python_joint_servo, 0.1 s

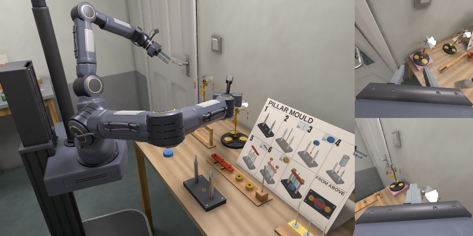R joints 47 63 65 88 10 24 88, 638 -107 255, 52 83 -19, 85 -53 0, 0. L joints 32 8 -1 97 38 45 94, 508 395 309, 68 -32 -66, -43 -90 0, 50. Torso joints 534. Camera 123 -1080 699, 24 86 -45, 95 -30 -6
right.servo_j([0.825, 1.092, 1.133, 1.531, 0.173, 0.421, 1.537])
right.gripper.move(0.000)
left.servo_j([0.558, 0.145, -0.017, 1.691, 0.656, 0.792, 1.637])
left.gripper.move(0.050)
torso.move(0.534)

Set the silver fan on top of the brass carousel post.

right.servo_j([0.856, 0.816, 1.055, 1.693, 0.210, 0.419, 1.676])
right.gripper.move(0.038)
left.servo_j([0.559, 0.147, -0.016, 1.692, 0.657, 0.790, 1.635])
